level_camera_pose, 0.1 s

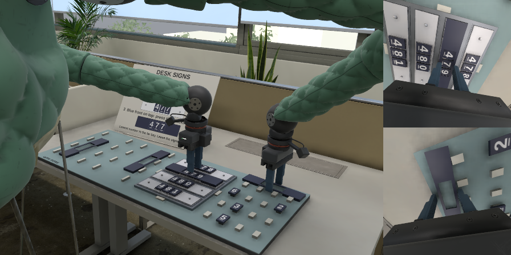R 265 531 1009, -1 100 0, -64 -1 -77, 51. L 24 500 1054, 0 100 -1, 59 1 81, 28. Camera 560, 1 34 94, 100 -3 0
R566633502499600500436499423051 L506625514500600499559501581028

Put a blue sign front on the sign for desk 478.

R566633502500600500436500423051 L505623513500600500559500581028
